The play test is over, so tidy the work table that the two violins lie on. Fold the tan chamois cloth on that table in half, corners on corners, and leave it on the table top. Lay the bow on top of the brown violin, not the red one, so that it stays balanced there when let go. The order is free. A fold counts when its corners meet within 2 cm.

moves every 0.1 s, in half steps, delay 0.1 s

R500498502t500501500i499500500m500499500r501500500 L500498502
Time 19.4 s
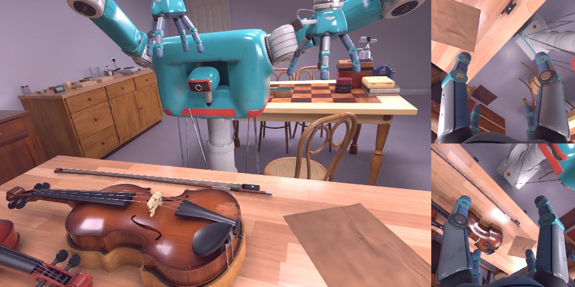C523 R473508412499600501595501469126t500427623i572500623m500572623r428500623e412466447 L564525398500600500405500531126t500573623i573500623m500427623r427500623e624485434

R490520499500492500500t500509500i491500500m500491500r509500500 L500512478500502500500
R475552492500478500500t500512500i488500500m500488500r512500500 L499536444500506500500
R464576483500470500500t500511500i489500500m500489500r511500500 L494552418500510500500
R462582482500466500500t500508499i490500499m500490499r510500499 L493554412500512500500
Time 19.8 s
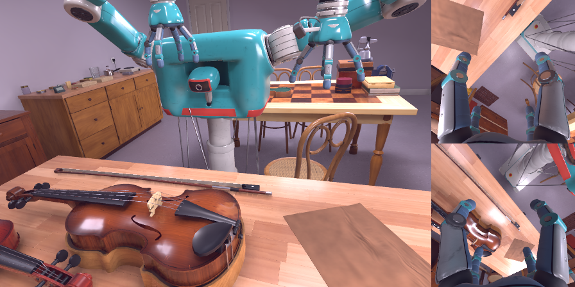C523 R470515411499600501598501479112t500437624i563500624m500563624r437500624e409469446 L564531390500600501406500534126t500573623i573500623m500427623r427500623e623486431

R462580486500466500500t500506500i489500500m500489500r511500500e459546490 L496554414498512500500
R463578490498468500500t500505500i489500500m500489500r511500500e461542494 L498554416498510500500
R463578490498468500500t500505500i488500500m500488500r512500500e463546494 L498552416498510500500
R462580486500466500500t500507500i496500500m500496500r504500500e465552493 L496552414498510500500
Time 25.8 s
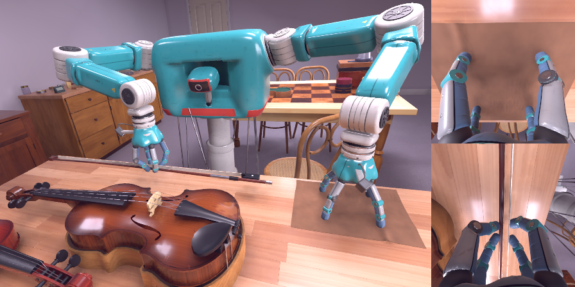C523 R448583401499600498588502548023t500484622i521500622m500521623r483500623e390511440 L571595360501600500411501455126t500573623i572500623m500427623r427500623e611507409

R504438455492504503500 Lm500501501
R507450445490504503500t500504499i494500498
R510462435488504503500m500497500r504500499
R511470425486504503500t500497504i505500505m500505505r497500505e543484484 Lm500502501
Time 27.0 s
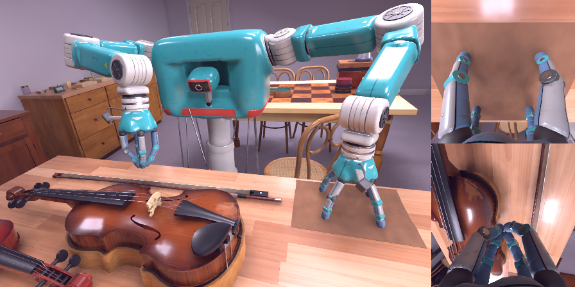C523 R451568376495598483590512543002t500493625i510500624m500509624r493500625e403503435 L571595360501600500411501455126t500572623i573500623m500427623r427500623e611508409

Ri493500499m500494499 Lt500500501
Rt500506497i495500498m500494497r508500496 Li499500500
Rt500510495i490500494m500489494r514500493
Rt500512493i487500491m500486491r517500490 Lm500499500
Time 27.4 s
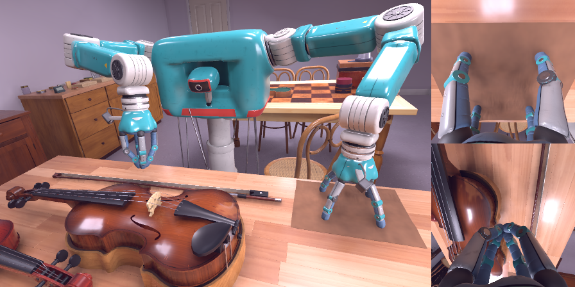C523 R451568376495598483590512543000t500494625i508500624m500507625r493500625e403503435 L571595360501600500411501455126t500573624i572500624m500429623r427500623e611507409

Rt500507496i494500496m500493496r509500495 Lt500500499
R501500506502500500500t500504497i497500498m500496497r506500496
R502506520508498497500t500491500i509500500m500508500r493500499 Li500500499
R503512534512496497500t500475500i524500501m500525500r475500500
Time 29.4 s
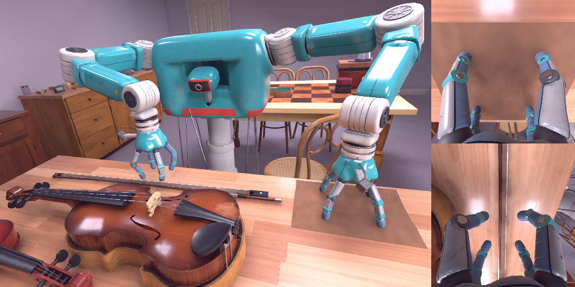C523 R452585396500600500587500549066t500460623i540500623m500540623r460500623e396512437 L571595360501600500411501455126t500573623i573500623m500427624r427500623e611507409

hold
hold
R500494502
hold
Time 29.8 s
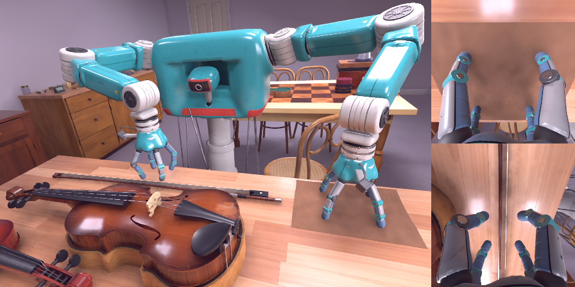C523 R452585396500600500587500549066t500460623i540500623m500540623r460500623e396512437 L571595360501600500411501455126t500573623i573500623m500427623r427500623e611507409

R500494502
hold
Li500500499
R502498502
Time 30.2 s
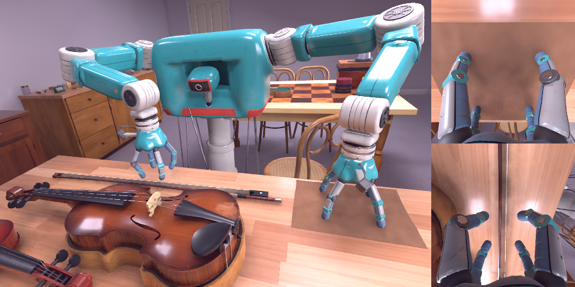C523 R452585396500600500587500549066t500460623i540500623m500540623r460500623e396512437 L571595360501600500411501455126t500573623i573500623m500427623r427500623e611507409

R500512500 Lr499500500
R500530500 Li501500500
R500538500
R500538500 Lr501500500
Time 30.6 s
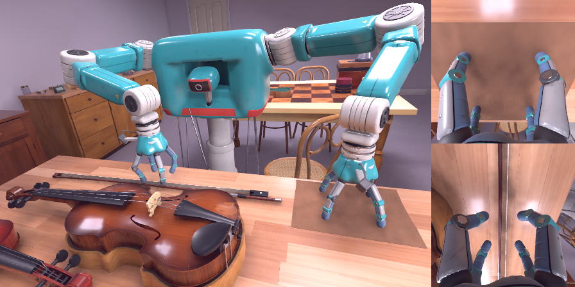C523 R452589395500600500587500549066t500460623i540500623m500540623r460500623e396514437 L571595360501600500411501455126t500573623i573500623m500427623r426500623e611507409

R500532502
R500522502
R500510500
hold
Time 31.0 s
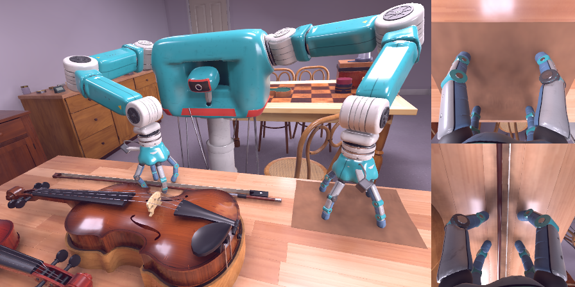C523 R452595395500600500587500549066t500460623i540500623m500540623r460500623e397519437 L571595360501600500411501455126t500573623i573500623m500427623r427500623e611507409

Ri499500500
hold
Rt500502500i497500500m500498500r503500500
R500498502500500500500t500505500i495500500m500495500r505500500
R500494502r505500500
Rt500505500i495500500m500495500r505500500 Lm500500501
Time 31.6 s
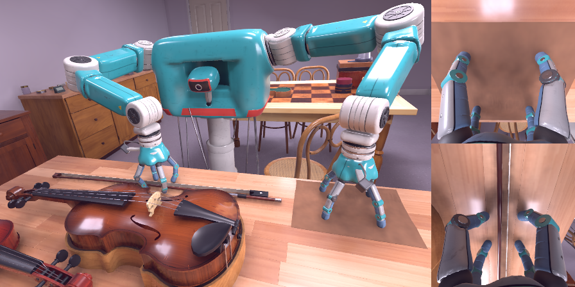C523 R452595395500600500587500549063t500462623i540500623m500539623r462500623e397519437 L571595360501600500411501455126t500573623i573500623m500427623r427500623e611507409

Rt500505500i495500500m500495500r506500500 Lm500500501
Ri495500500m500495500r506500500
Rt500504500i495500500m500495500r506500500 Lm500501500
Rt500504500i495500500m500495500r506500500
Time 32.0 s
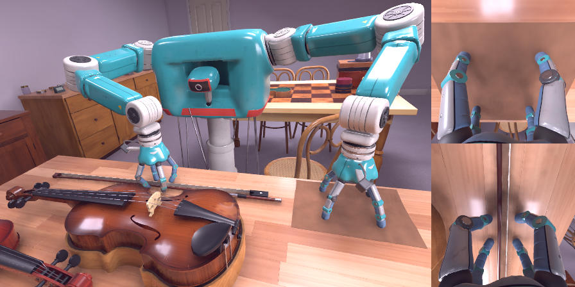C523 R452595395500600500587500549051t500468623i534500623m500533623r468500623e397519437 L571595360501600500411501455126t500573623i573500623m500427624r427500623e611507409

Rt500504500i495500500m500495500r506500500
Rt500504500i495500500m500495500r506500500
Rt500504500i495500500m500495500r506500500
Rt500504500i495500500m500495500r506500500
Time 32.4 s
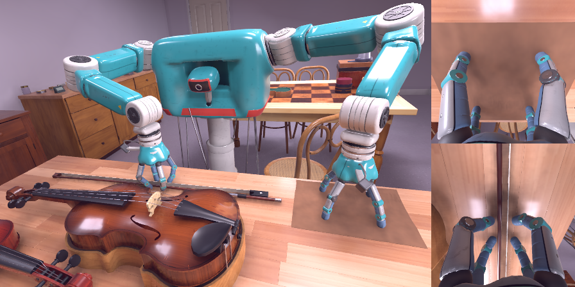C523 R452595395500600500587500549043t500472623i529500623m500528623r474500623e397519437 L571595360501600500411501455126t500573623i573500623m500427623r427500623e611507409

Rt500504500i495500500m500495500r506500500
Rt500504500i495500500m500495500r506500499 Lm500502500
Rt500504500i495500500m500495500r506500499
Rt500504500i498500500m500500499r501500499
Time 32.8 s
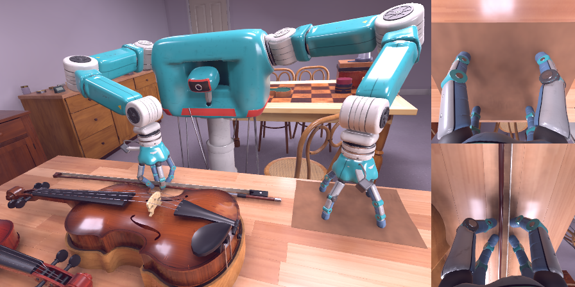C523 R452595395500600500587500549031t500478623i523500623m500522624r480500624e397519437 L571595360501600500411501455126t500573623i573500623m500427623r427500623e611507409

Rt500504500i500500499m500500499
R500494500t500504500i501500499
R500488500t500500499i498500499m500498499r502500499
R502478500t500503499i492500498m500493498r508500498
R502464500t500506497i487500496m500488496r512500495
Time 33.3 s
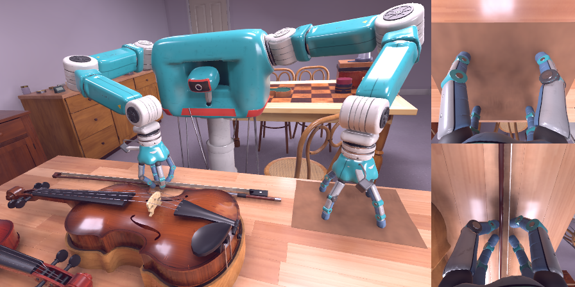C523 R452595395500600500587500549028t500482623i523500623m500523623r480500623e397518437 L571595360501600500411501455126t500573623i573500623m500428623r427500623e611507409

R499450494498500500500t500508497i486500495m500487495r513500494 Lm500500501
R499438490496502502500t500507497m500490496r510500495 Lr501500501
R502432482492502503500i494500497e504456500 Le500502500
R501430472492502503500t500498503i504500504m500504504r495500505e512454497
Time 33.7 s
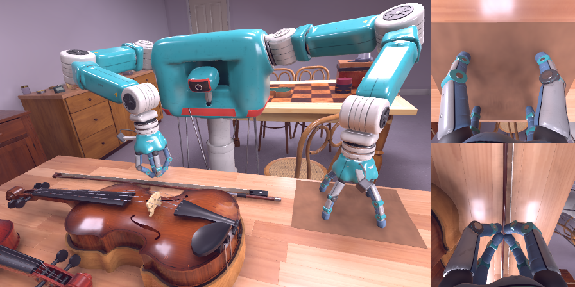C523 R452586394500600499587501549010t500488620i510500619m500511619r492500619e396513437 L571595360501600500411501455126t500573623i573500623m500427623r427500623e611507409

R502436460490504503500t500498504i504500505m500504505r495500506
R503446447488504503500t500499503m500503504r496500505
R506458435486504503500t500503501i499500502m500498502r502500502
R509466427484506504500t500505500i496500500m500496500r505500500 Lm500500499
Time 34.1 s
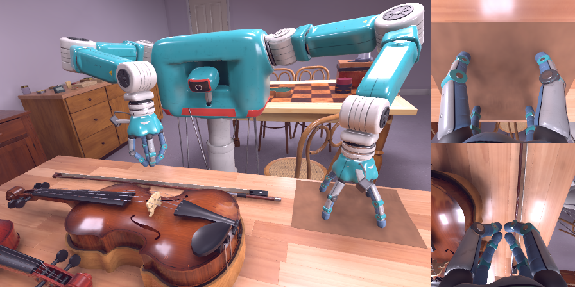C523 R452572385497600491588507546012t500488623i512500623m500513623r489500623e400505436 L571595360501600500411501455126t500573623i573500623m500427624r427500623e611507409

R511478425484506506500t500505500i495500500m500495500r506500500
R513486424484506506500t500505500i495500500m500494500r506500500
R517494430486504503500t500505500i495500500m500495500r505500499 Lr501500500
R524502435490502503500i494500500m500494500
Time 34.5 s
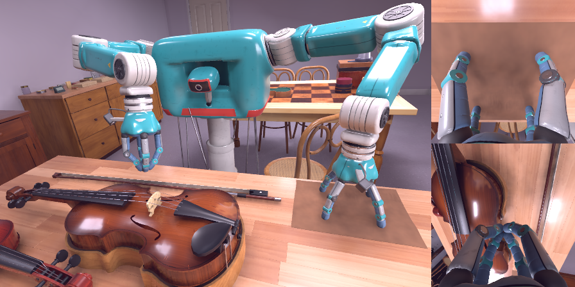C523 R454567368493598481590514542004t500492624i509500624m500509624r492500624e411505433 L571595360501600500411501455126t500573623i573500623m500428623r427500623e611507409

R519506452492502503500t500505497i494500497m500494497r508500496
R510502477496502500500t500507496i492500495m500491495r510500495 Li499500500
R502498496i492500495 Lm500500501r501500500
Rm500492496
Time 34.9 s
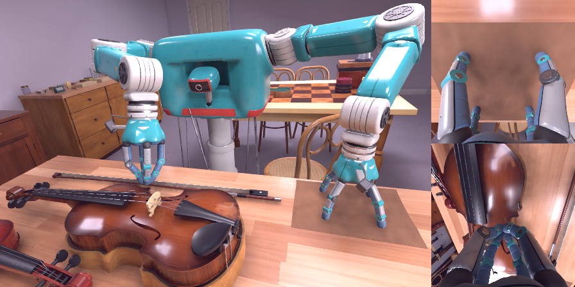C523 R458568358492597476590518540001t500493624i507500624m500508625r493500625e423509431 L571595360500600500411501455126t500573623i573500623m500427623r427500623e611507409

hold
hold
R495496527504498500500t500506497m500493496r508500495 Lm500501500
R491496551508496497500t500497499i502500499m500501498r499500498
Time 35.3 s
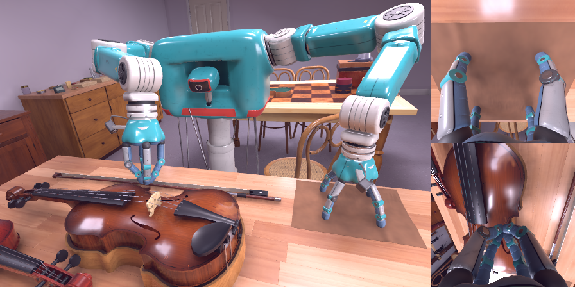C523 R458568358492597476590517540001t500493624i507500624m500507624r493500625e423509431 L571595360501600500411501455126t500573623i572500623m500427623r428500623e611507409

R488496559510496497500t500481500i518500500m500518500r482500500e442484508
R490498561512496497500t500473500i528500499m500528499r472500499e451484509 Lr499500500
R492500559512496497500t500474499i527500500m500527500r472500500e457490508
R491508557512496497500e459498510
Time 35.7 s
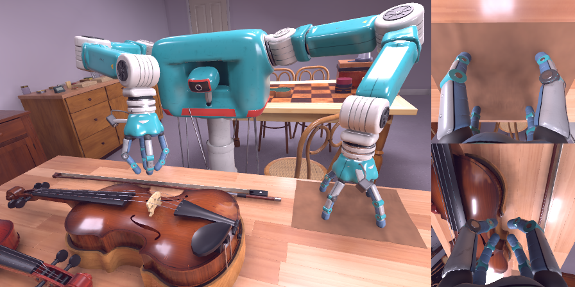C523 R456568371495598483589512544038t500473624i524500623m500524624r477500624e412505433 L571595360501600500411501455126t500573623i572500623m500427623r427500623e611507409

R491514555512496497500t500494499m500508500r491500499e463506510
R491520553512496497500i503500500e467504509 Lr501500500
R491524551510496497500e467512509
R491526549510498497500e471512509
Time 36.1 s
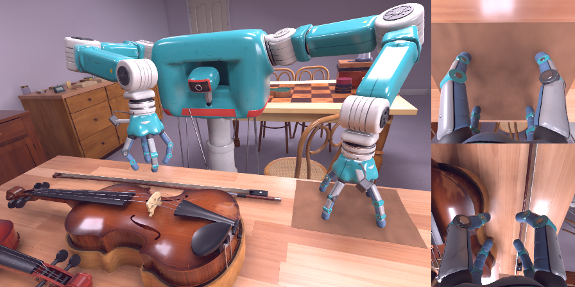C523 R454571381497600491588507547059t500463623i536500623m500536623r464500623e403505435 L571595360501600500411501455126t500573623i572500623m500427623r427500623e611507409

R492528545510498497500e475516508
R494530539508498497500e480516506
R497530532506498499500
R497530526504498500500
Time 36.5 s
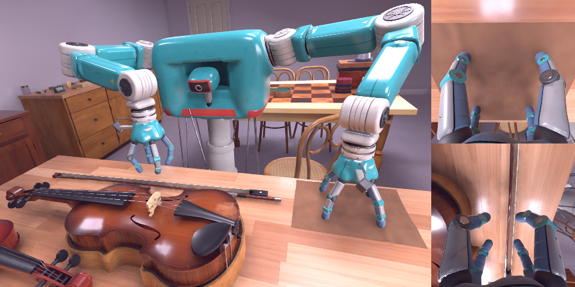C523 R452579392499600497587502549060t500463623i536500623m500536623r463500623e397509437 L571595360501600500411501455126t500573623i573500623m500427623r427500623e611508409

R496534522504498500500
R496530518
R499518512
hold
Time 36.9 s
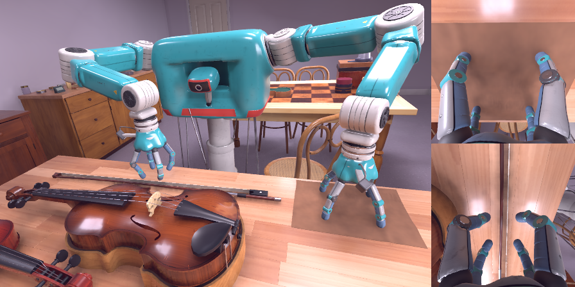C523 R451586396499600500587501550060t500463623i536500623m500536623r463500623e395512438 L571595360501600500411501455126t500573623i573500623m500427623r427500623e611507409

hold
hold
R500512502
R500528502
R500536502
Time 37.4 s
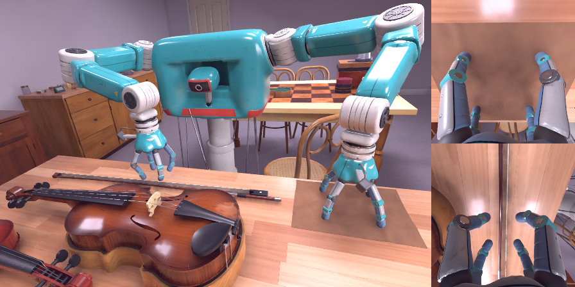C523 R451587396499600500587501550060t500463623i536500623m500536623r463500623e395514438 L571595360501600500411501455126t500573623i573500623m500427623r427500623e611507409

R500534502
R500524502
R502514502 Lm500501501
R502506500500500498500
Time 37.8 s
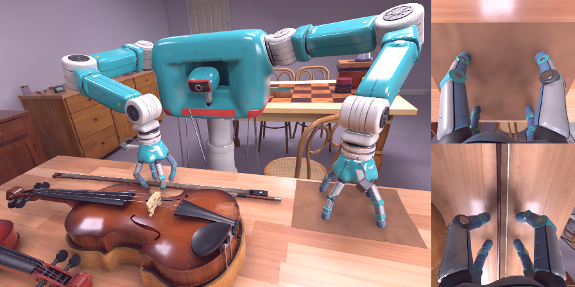C523 R451594396499600500587501550060t500463623i536500623m500536623r463500623e396518437 L571595360501600500411501455126t500573623i573500623m500427623r427500623e611507409

hold
R500498502500500500500
hold
Rt500504500i496500500m500495500r504500500
Rt500505500i495500500r505500500 Lm500501500
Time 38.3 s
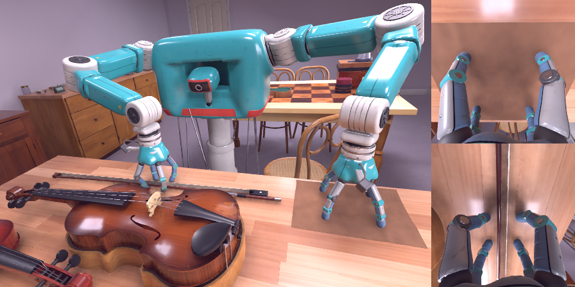C523 R451595396500600500587500550059t500463623i537500623m500536623r463500623e396519437 L571595360501600500411501455126t500573623i573500623m500427624r427500623e611507409

R500498500t500505500i495500500m500495500
Rt500505500i495500500m500495500r504500500
Rt500505500i495500500m500495500r504500500
R500498502t500505500i495500500m500494500r504500500
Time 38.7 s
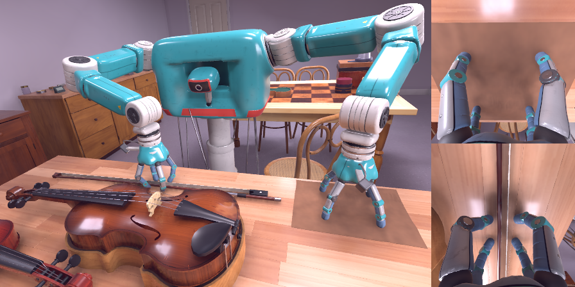C523 R451595396500600500587500550047t500470623i532500623m500530623r469500623e396519437 L571595360501600500411501455126t500573623i573500623m500427623r427500623e611507409

Rt500505500i495500500m500494500r504500500
Rt500505500i495500500m500494500r504500500
Rt500505500i495500500m500494500r504500500
Rt500505500i495500500m500494500r504500500
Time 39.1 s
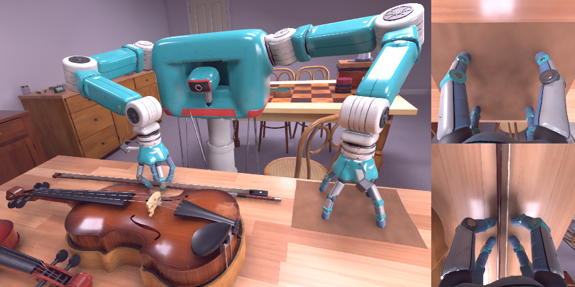C523 R451595396500600500587500550034t500476623i527500623m500524623r473500623e396519437 L571595360501600500411501455126t500573623i573500623m500427623r427500623e611507409

Rt500505500i495500500m500494500r504500500
Rt500505500i495500500m500494500r504500500
Rt500499500i495500500m500499499r504500500
Rt500499500i495500500m500499499r504500500
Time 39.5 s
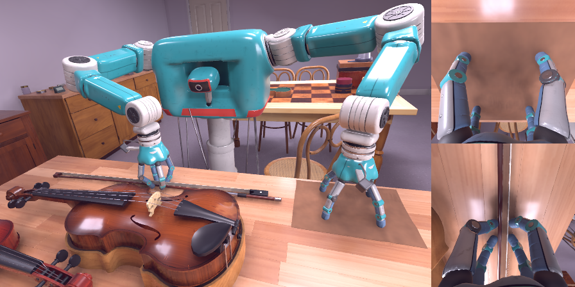C523 R451595396500600500587500550027t500480624i521500623m500520624r478500623e396519437 L571595360501600500411501455126t500573623i573500623m500427623r427500623e611507409

Rt500502499i499500499m500496499r501500500
Rt500507498i495500498m500491497r505500498
Rt500510496i490500495m500486494r510500495
Rt500511495i487500494m500484493r513500494
Rm500485493
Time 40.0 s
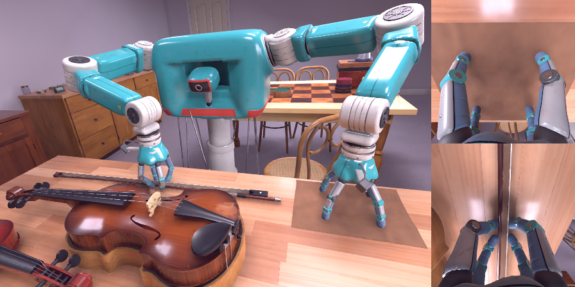C523 R451595396500600500587500550024t500481623i519500623m500518623r479500623e396519437 L571595360501600500411501455126t500573623i573500623m500427623r427500623e611507409

hold
Rt500509496
hold
hold
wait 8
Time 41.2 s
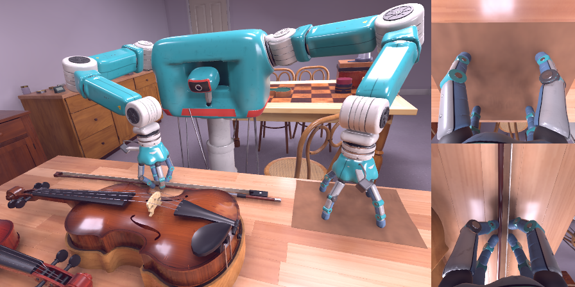C523 R451596396500600500587500550023t500482623i519500622m500518623r480500622e396519437 L571595360501600500411501455126t500573623i573500623m500427623r427500623e611507409

hold
R500492502
R500484502
R502468498
R501454494
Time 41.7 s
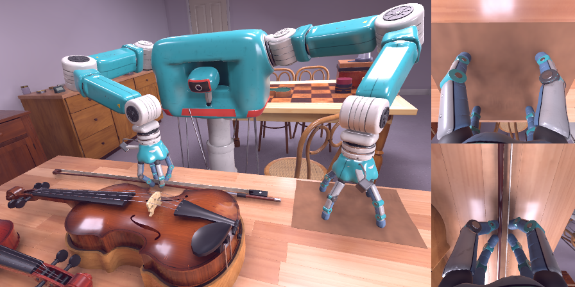C523 R451594396500600500587500550023t500482623i518500622m500518623r480500622e396518437 L571595360501600500411501455126t500573623i573500623m500427623r427500623e611507409

R499442490496500500500
R499434486494502503500e498456500
R502430476492504503500
R503432466492504503500
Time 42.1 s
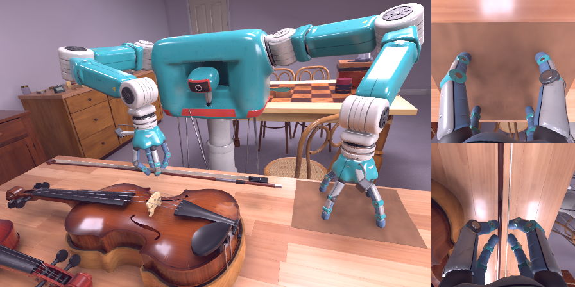C523 R451581393499600497587503549023t500482623i518500622m500518623r480500622e395511437 L571595360501600500411501455126t500573623i573500623m500427623r427500623e611508409

R503442451488504503500
R504452437486504503500
R507464427484506504500
R511472423484506504500
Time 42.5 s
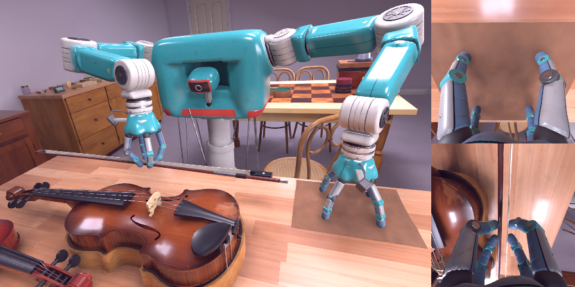C523 R452570381496599488589508545023t500482623i518500622m500518623r480500622e400505436 L571595360501600500411501455126t500573623i573500623m500427623r427500623e611508409

R515482424484504504500
R519490428486504503500
R524498433488504503500
R524504439492504503500
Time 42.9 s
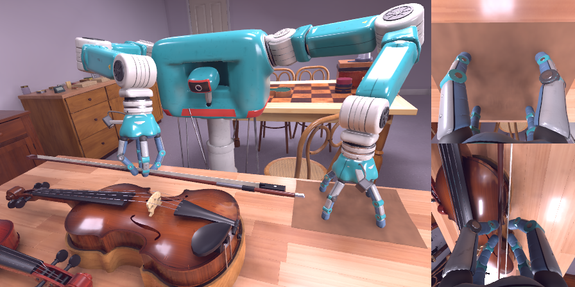C523 R455567364493597479590515541023t500482623i518500622m500518623r480500622e412506433 L571595360501600500411501455126t500573623i573500623m500427623r427500623e611508409

R515504464494502503500
R505500489
hold
hold
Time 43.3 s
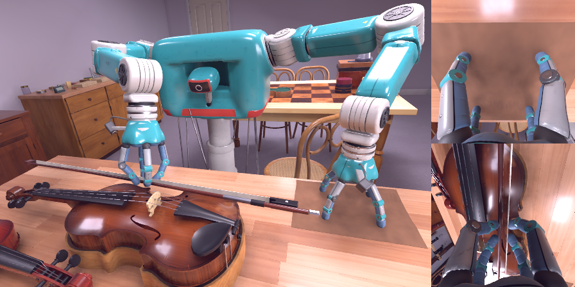C523 R458568357492597476590518539023t500482623i518500622m500518623r480500622e423509431 L571595360501600500411501455126t500573623i572500623m500427623r427500623e611508409

R502512502
R500526502e500512500
R500524502e500508502
R500512502
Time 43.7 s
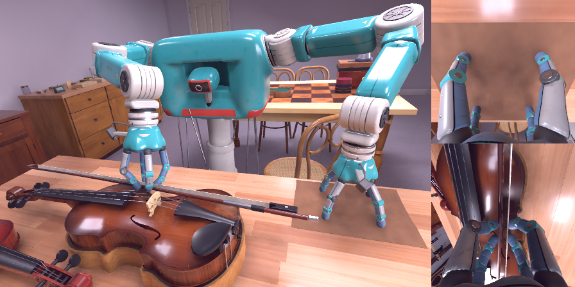C523 R458572357492597475590518539023t500482623i518500622m500518623r480500622e423511431 L571595360501600500411501455126t500573623i573500623m500427623r427500623e611508409

R502508502
R500506502
hold
hold
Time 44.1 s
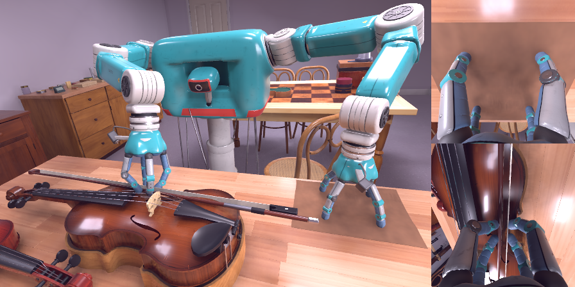C523 R458574357492597475590518539023t500482623i518500622m500518623r480500622e424512431 L571595360501600500411501455126t500573623i572500623m500427623r427500623e611507409

Rt500505498i494500498m500493497r506500498 L487498507
Rt500501500i500500501m500500501r501500500 L469498515
Rt500498500i502500500m500502500r499500500 L450498523
Rt500497500i503500500m500503500r498500500 L436498528
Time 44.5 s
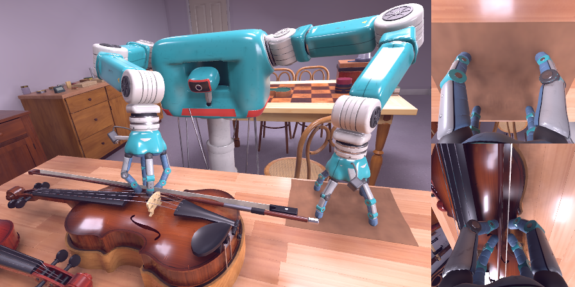C523 R458574357492597475590518539025t500481623i519500623m500519624r479500623e423512431 L567595362501600500411501455126t500573623i573500623m500427623r427500623e611508408

Rt500496499i504500499m500504499r497500499 L419500532
R500498502t500495500i505500500m500506500r495500500 L405500535
R500486504t500495500i506500500m500506500r494500500 L399500538
R501474508t500496501i504500501m500504500r496500501 L397500538e440508462
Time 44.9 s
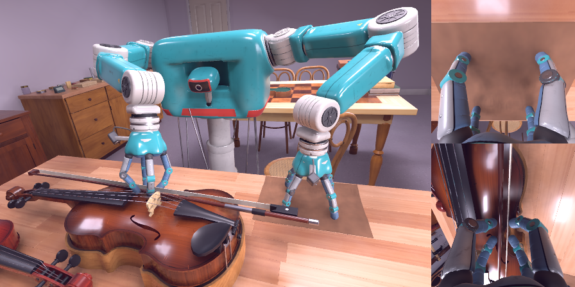C523 R458574358492597475590518539034t500476623i523500622m500523623r475500622e423512431 L548595369501600500411501455126t500573623i573500623m500427623r427500623e604509403

R503466514i502500501r500500501 L395500538t500500501r500500501
R504464520t500500501 L395500536i500500501
R501462530t500501500r502500500 L395500536
R498466540502502498500 L397502538
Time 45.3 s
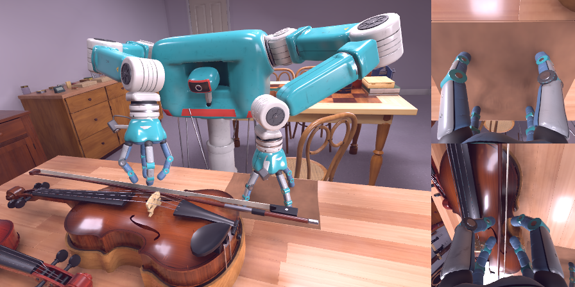C523 R458568361492597475590518539039t500474624i526500623m500526623r473500623e420508431 L525595376501600500411500455126t500573623i573500623m500427623r426500623e590511395

R495474549502510498500 L397502538r501500500
R491484555504520496500e459474510 L397502536i499500500m500502501
R487494557505528493500 L402504528r501500500
R484502558507532493500 L412504521r501500500
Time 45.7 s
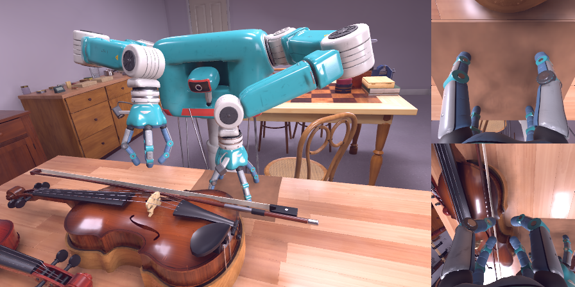C523 R457563371492597478594515530038t500474623i526500623m500526623r474500623e411502433 L503595383500600500411500455126t500573624i573500623m500427623r427500623e572515389

R482508558507534493500 L435504516
R481510556507534493500 L463500510
R482510558507534493500 L484488506t500499499
R482508558507534493500 L500472502
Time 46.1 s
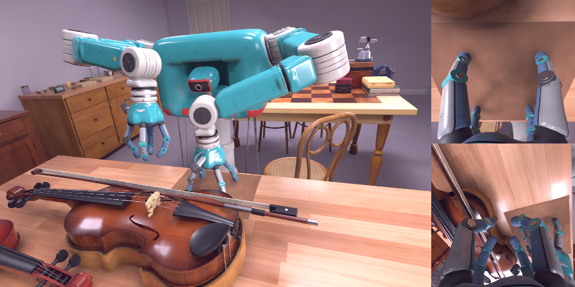C523 R453565382492598484599510509038t500474623i526500623m500526623r474500623e402501436 L492595386500600500411500455126t500573624i573500623m500427623r428500623e559517388

R482508558507534493500 L527450507
R482510558507534491500e462500518 L549442511t500501500m500499499e550454501
R484510558507534491500e462496520 L539460508r499500500
R482510558507534493500 L515484505
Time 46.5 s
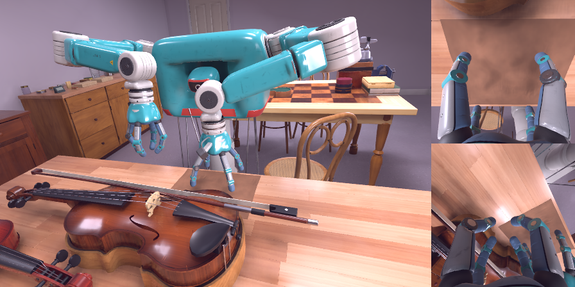C523 R449568396494599491598504481038t500474623i526500623m500526623r474500623e393501440 L497586387500600499411500455126t500573623i573500623m500428624r428500623e565511388

R479510556507534493500 L502496502m500499500
R480510558507534493500
R482508558507534493500
R483508554507532493500
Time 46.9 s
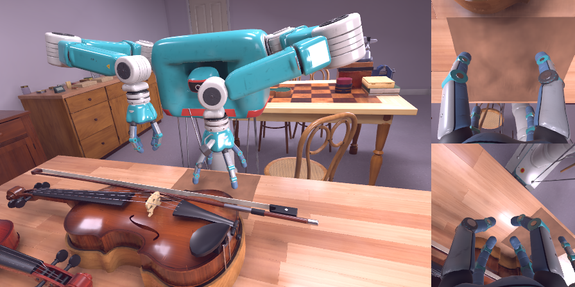C523 R444571409498600498590501456038t500474623i526500623m500526623r474500623e385501444 L498585388500600500411500455126t500573623i573500623m500427623r427500623e567509389

R489504533504520496500
R497500512
hold
hold
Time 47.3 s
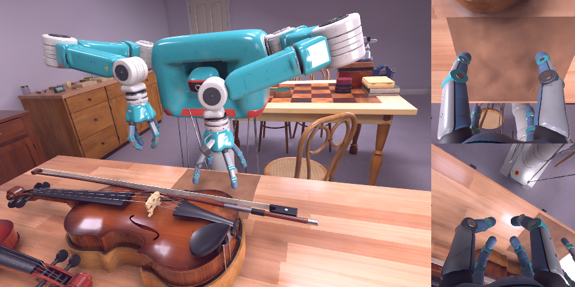C523 R442572415500600500584500446038t500474623i526500623m500526623r474500623e380502448 L498585388500600500411500455126t500573623i573500623m500427623r427500623e567509389

hold
hold
L500496502
L500494502
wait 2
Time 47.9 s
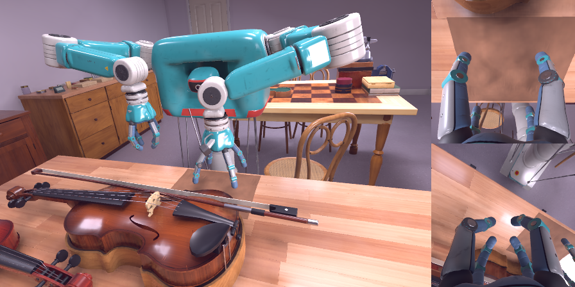C523 R442572414500600500584500446038t500474623i526500623m500526623r474500623e380502448 L498585388500600500411500455126t500573623i573500623m500427623r427500623e567509389

hold
Li501500499r499500499
Li508500496r493500497
Li514500493r488500494
Li515500492r480500487
Li517500489r484500489
Li511500492r488500491
